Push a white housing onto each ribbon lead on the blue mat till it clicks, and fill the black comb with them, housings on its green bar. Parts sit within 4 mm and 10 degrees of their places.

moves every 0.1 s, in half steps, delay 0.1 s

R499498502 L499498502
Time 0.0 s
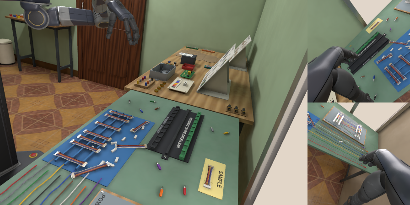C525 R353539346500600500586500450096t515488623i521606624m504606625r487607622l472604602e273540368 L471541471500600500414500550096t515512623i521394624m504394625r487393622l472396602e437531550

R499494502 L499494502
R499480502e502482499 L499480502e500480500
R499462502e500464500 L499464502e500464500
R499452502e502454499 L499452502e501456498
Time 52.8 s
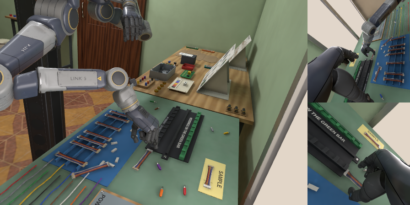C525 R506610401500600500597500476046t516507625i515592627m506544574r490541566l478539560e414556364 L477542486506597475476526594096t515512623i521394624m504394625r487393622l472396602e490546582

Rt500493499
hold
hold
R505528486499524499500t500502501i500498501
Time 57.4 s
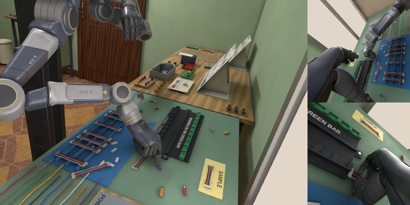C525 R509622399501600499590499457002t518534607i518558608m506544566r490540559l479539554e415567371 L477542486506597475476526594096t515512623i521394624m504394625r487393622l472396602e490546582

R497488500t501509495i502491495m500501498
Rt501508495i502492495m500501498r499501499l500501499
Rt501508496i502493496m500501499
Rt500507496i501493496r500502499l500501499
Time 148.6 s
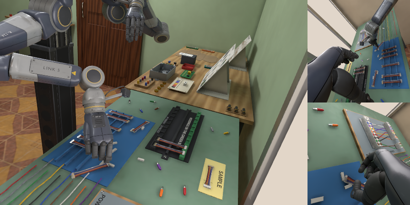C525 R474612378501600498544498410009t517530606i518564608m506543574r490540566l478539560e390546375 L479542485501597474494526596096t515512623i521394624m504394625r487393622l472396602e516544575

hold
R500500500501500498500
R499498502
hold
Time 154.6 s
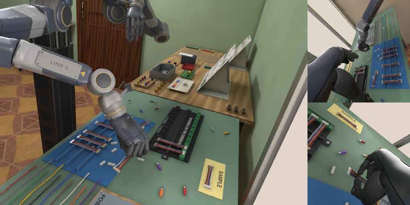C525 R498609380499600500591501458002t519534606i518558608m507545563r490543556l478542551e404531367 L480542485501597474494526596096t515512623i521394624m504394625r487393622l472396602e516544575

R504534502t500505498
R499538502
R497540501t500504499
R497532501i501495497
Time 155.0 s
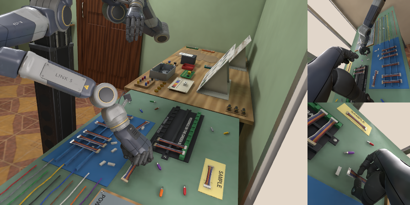C525 R501617381500600500594500465002t518534606i518558608m507545563r489543556l478542551e406536367 L480542485501597474494526596096t515512623i521394624m504394625r487393622l472396602e516544575

R499520502
Rt500504499i501496498
Rt500503499m500499501r500500501l501500501
hold
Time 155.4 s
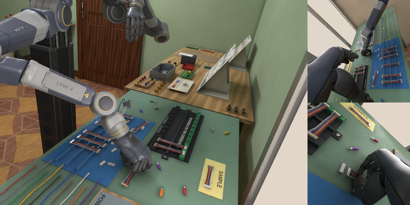C525 R501622381500600500594500465003t518534607i518557608m507545563r489543556l478542551e406541368 L480542485501597474494526596096t515512623i521394624m504394625r487393622l472396602e516544575

Rm500499502
Rt499502499i500497499m500500501
R496500503499502497500t500501500i500499500m500501500
Rt500499500i500501500m500501499
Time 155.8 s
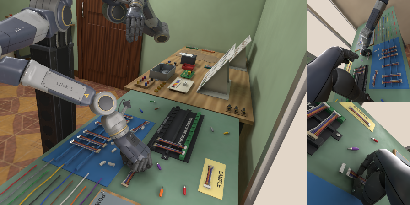C525 R501622381501600499593499464002t518534607i518557608m507545565r490543557l478542552e405541369 L480542485501597474494526596096t515512623i521394624m504394625r487393622l472396602e516544575

R496498503499502497500t500497501i500503500m500500499
Rt501496501i500504500
R500500504t500495500i499507500m500499503r500500502l500499502
R502502508t499497499m500499507l500500503
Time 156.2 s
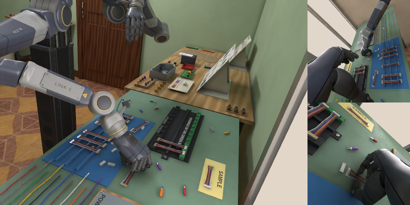C525 R500622381502600499593498463007t518531608i518561608m507545564r490543557l478541552e404543369 L480542485501597474494526596096t515512623i521394624m504394625r487393622l472396602e516544575

R502502508t499499499m500499507r501497504l500498505
R501500507m500500506r500499503l500500503
Ri500501500m500500504l500500502
R501500503r500500502l501500502
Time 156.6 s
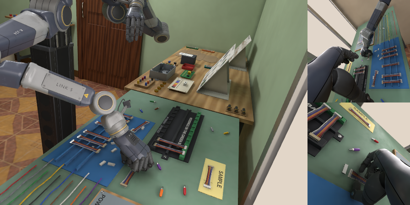C525 R501623382502600499593498463010t518529606i518565608m507544573r490541562l478540557e405544370 L480542485501597474494526596096t515512623i521394624m504394625r487393622l472396602e516544575

Rr500500502
R499500502r500500502
Rr500500502l500500501
Rt500501500i500499500r500499503l500499501
Rt500505500i500495500
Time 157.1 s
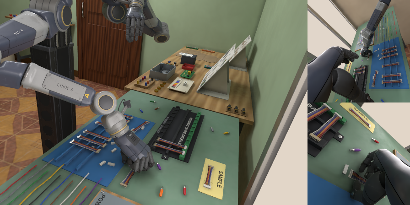C525 R501623382502600499593498463010t517529606i518565608m507543574r490541565l478540559e405544370 L480542485501597474494526596096t515512623i521394624m504394625r487393622l472396602e516544575

hold
Ri500495500
Ri500496500
Rt500501500
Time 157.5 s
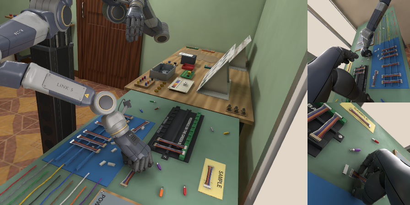C525 R501623382502600499593498463003t517534606i518560608m507543574r490540566l478539559e405544370 L480542485501597474494526596096t515512623i521394624m504394625r487393622l472396602e516544575

Rt500498500i500499500
Rt501506496i502493496m500500499r500500498l501500499
Rt502514492i503485491m500500497r500500497l501500497
Rt502518490i503483489
Rt502517491i503483490m500500497r500500497l501500497
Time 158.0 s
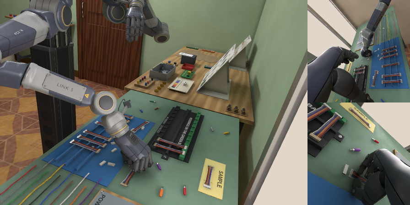C525 R501623382502600499593498463003t518533606i519559608m507543572r490540565l479539558e405544370 L480542485501597474494526596096t515512623i521394624m504394625r487393622l472396602e516544575

Rt501516491i502484490m500500497r500500497
Rt501512494i502488493m500500497l501501498
Rt501510494i502489494m500500497r500500497l500500498
R497496501t501511494m500500497l500500498
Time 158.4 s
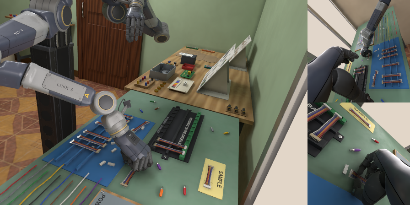C525 R501623382502600499593498463003t518534607i520558608m507544568r490540561l479539555e405544370 L480542485501597474494526596096t515512623i521394624m504394625r487393622l472396602e516544575

R496496498501500503500m500500497r500501497l500500498
R497496494501498503500t501507497i501492496m500500497l500501498
R498498495494496503500t500503498i500495497r500501498e515484492
R499498502483498507500m500501498r500501499l500501499
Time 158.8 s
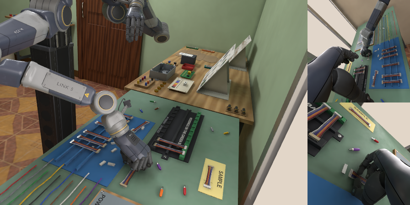C525 R501622382501600500593499464003t518534606i519558608m507544565r490541558l479540552e405542369 L480542485501597474494526596096t515512623i521394624m504394625r487393622l472396602e516544575

R502498505476500510500m500501500r499502499l500501500
R502498505475500509500i501496498
R500498504480500508500m500500501r500501500
Rm500500501r500500501
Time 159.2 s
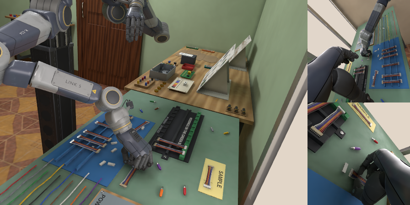C525 R501622381495599484594500465003t518533607i518558608m507545564r490542557l478541552e411544369 L480542485501597474494526596096t515512623i521394624m504394625r487393622l472396602e516544575

Rl500500501
Rm500500501
hold
hold
R502500505498494499500
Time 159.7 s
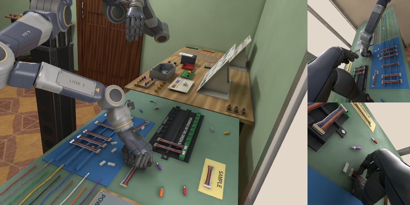C525 R501622381493598481594500465003t518533606i519558608m507544565r490542558l478541553e412544369 L480542485501597474494526596096t515512623i521394624m504394625r487393622l472396602e516544575

R506500510498490499500
R508498511500488500500
R506498510500490500500
R502500508500494500500
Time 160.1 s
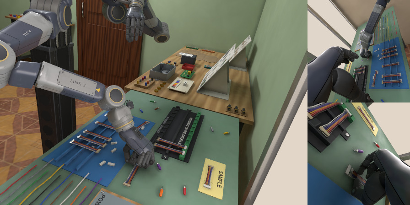C525 R502622383495598480596500472003t518533606i519558608m507544565r490542558l478541553e413543368 L480542485501597474494526596096t515512623i521394624m504394625r487393622l472396602e516544575

hold
R500500504
hold
R498498504
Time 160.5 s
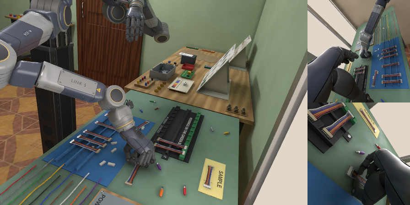C525 R503622384495598480596500473003t518533606i519558608m507544565r490542558l478541553e413543368 L480542485501597474494526596096t515512623i521394624m504394625r487393622l472396602e516544575

R498498504
hold
R500498504
hold
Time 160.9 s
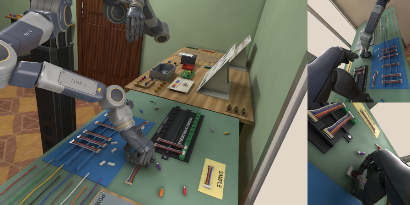C525 R502622384495598480596500473003t518533606i519558608m507544565r490542558l478541553e414543368 L480542485501597474494526596096t515512623i521394624m504394625r487393622l472396602e516544575

hold
R499498502
R498496504
hold
R499498502
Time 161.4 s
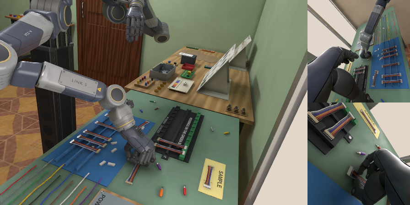C525 R503622385495598480596500473003t518533606i519558608m507544565r490542558l478541553e414544368 L480542485501597474494526596096t515512623i521394624m504394625r487393622l472396602e516544575

R499498502
R500498504
hold
R500498504
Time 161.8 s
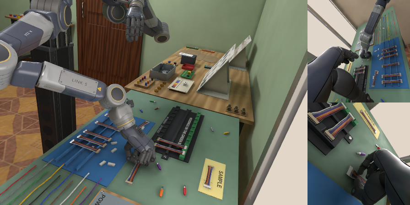C525 R503622385495598480596500473003t518533606i519558608m507544565r490542558l478541553e414544368 L480542485501597474494526596096t515512623i521394624m504394625r487393622l472396602e516544575

hold
R498498504
R498498504
hold
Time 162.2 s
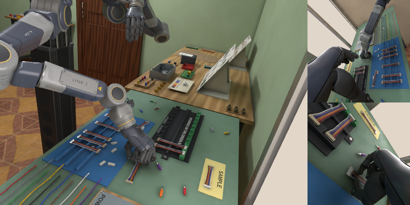C525 R503621386495598480596500473003t518533606i519558608m507544565r490542558l478541553e414544368 L480542485501597474494526596096t515512623i521394624m504394625r487393622l472396602e516544575

R501500503
R500500504
hold
hold
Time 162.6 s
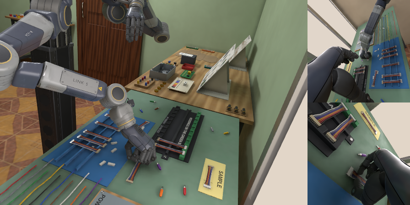C525 R503622386495598480596500473003t518533606i519558608m507544565r490542558l478541553e414544368 L480542485501597474494526596096t515512623i521394624m504394625r487393622l472396602e516544575

hold
hold
R502500510501502498500
R504500518
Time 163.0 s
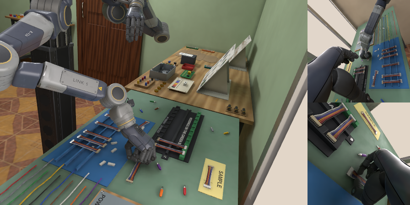C525 R503622386495598480596500473003t518533606i519558608m507544565r490542558l478541553e414544368 L480542485501597474494526596096t515512623i521394624m504394625r487393622l472396602e516544575

R507500522501504498500
R507498522503504499500
R504498522503504499500e517506502
R505498521501504498500
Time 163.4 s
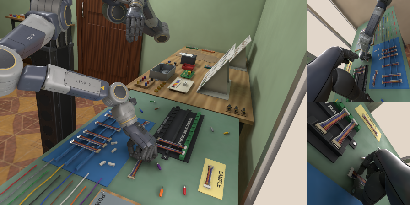C525 R504622390495598481596499470003t518533606i519558608m507544565r490542558l478541553e416548369 L480542485501597474494526596096t515512623i521394624m504394625r487393622l472396602e516544575

R505500521501504498500
R506500523
R507500522501504498500
R505498521501504498500
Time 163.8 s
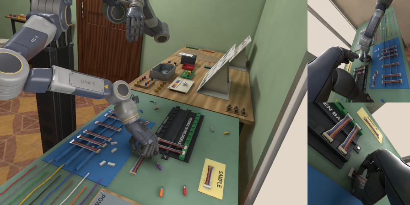C525 R506622395496598483595499468003t518533606i519558608m507544565r490542558l478541553e419550370 L480542485501597474494526596096t515512623i521394624m504394625r487393622l472396602e516544575

R502498517503504499500
R502500513
R501500507
hold
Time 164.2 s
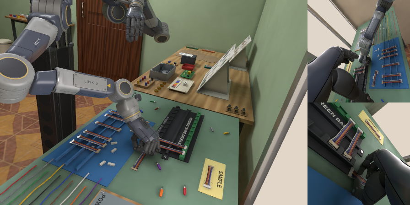C525 R507622399496599484594498465003t518533606i519558608m507544565r490542558l478541553e421553372 L480542485501597474494526596096t515512623i521394624m504394625r487393622l472396602e516544575

hold
Rt500501499i500498499
Rt499500500i500499500
Rt500498500i500502500
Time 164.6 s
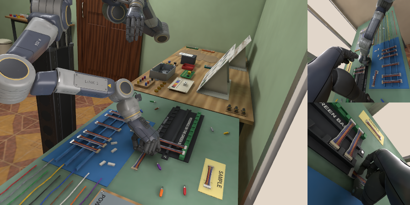C525 R507622399496599484594498465003t518533606i518558608m507544565r490542558l478541553e421553372 L480542485501597474494526596096t515512623i521394624m504394625r487393622l472396602e516544575

hold
Ri500503500m500500501r500500501l500500501
Rt500501500m500499505r500500502l500500502
R498500499505500498500t500501500m500500506l501498505
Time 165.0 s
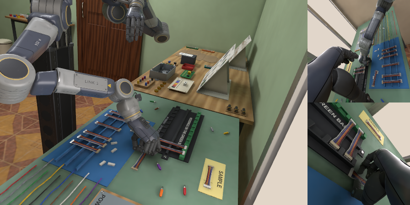C525 R507622399496599484594498465006t518532606i518560608m507544565r490542558l478541553e421553372 L480542485501597474494526596096t515512623i521394624m504394625r487393622l472396602e516544575

R498502499514500494500m500500506r500498504
R497502496520500492500m500500504r500498504l500500502
R495502493520500492500r500499504l500500502
R495502493514500494500i499500500
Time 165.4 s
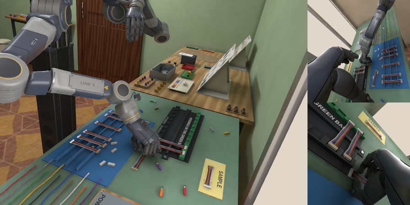C525 R507622399499600493594498465005t518532606i518561608m507544572r490540562l478539557e417552371 L480542485501597474494526596096t515512623i521394624m504394625r487393622l472396602e516544575

R496500495r500500502
R498500499
hold
Ri500501500
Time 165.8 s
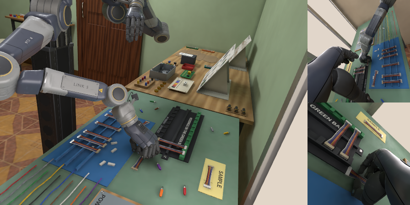C525 R507623398502600500594498465005t518533606i518561608m507544573r490540565l478539559e413552371 L480542485501597474494526596096t515512623i521394624m504394625r487393622l472396602e516544575

Rt500505500i501495500m499500501r500500501l501500501
R499502502
R499504502
R497506501t500502498i500497498
Rt501510494i502490494m500500498r500500497l500500498
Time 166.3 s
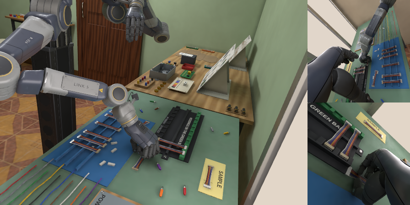C525 R507622398502600499594498465002t518534607i519559608m506544574r490540566l479539560e413552371 L479542485501597474494526596096t515512623i521394624m504394625r487393622l472396602e516544575

R497504501t502517489i503483489m501500497
Rt503520488i504482488r500500497l501500497
Ri503481488m500500497r500500497
R497504501m500500497r500500497l501500498
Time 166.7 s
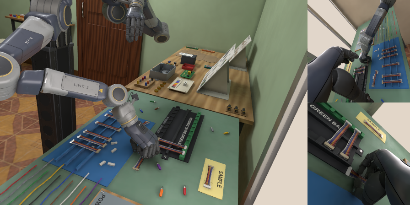C525 R507623398502600500594498465002t518534606i519559607m507544571r490540563l479539558e413552371 L480542485501597474494526596096t515512623i521394624m504394625r487393622l472396602e516544575

Rm500500497r500500497l500500498
Rm500500497r500500497l500500498
hold
Rm500500497r500501497l500501498
R498506504
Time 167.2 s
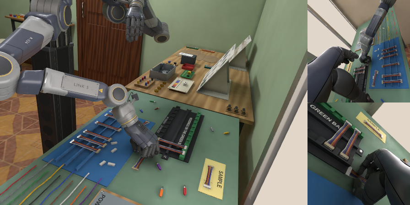C525 R507623398502600500594498465002t518534606i519559608m506544567r490540559l479540554e413552371 L480542485501597474494526596096t515512623i521394624m504394625r487393622l472396602e516544575

R500506504m500500497l500501498
R501506507
R502506510m500501498r500501499l500501498
R502506513
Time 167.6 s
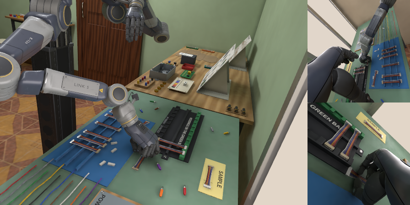C525 R507623398502600499594498465002t517534606i519559608m506544563r490541557l478541552e413552372 L479542485501597474495526596096t515512623i521394624m504394625r487393622l472396602e516544575

R501504514
R502504517r499501499
R503504520
R505504521
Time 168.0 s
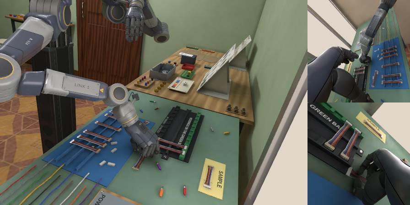C525 R507623398502600499593498465002t517534606i518559608m506545563r490542556l478542551e414553372 L479542484501597474495526597096t515512623i521394624m504394625r487393622l472396602e516544574

R506504523
R506504526
R505502525
R506502528
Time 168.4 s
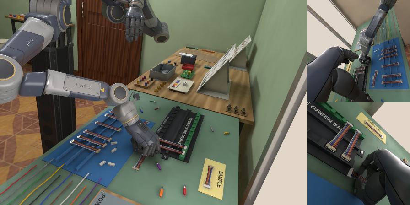C525 R507623399502600499593498464002t515534606i518559608m506545563r490542556l478542551e415553372 L479542484501597474495526597096t515512623i521394624m504394625r487393622l472396602e516544575

R506504531
R508502532
R507502533
R507502533
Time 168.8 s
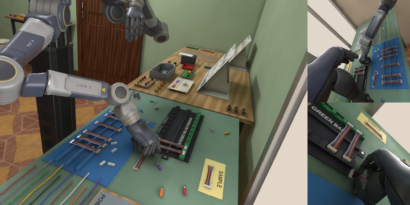C525 R508623400501600498593498464003t514534607i518559608m506545563r490542556l478542551e415554372 L479542484501597474495526597096t515512623i521394624m504394625r487393622l472396602e516544575

R507504533
R507504533
R506504531
R507504533
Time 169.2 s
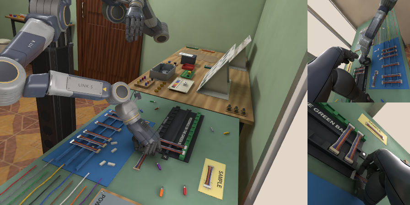C525 R508622401502600498593498464003t513534607i518559608m506545563r490542556l478542551e416555373 L479542484501597474494526597096t515512623i521394624m504394625r487393622l472396602e516544575

R508504536
R507504538
R508504540
hold
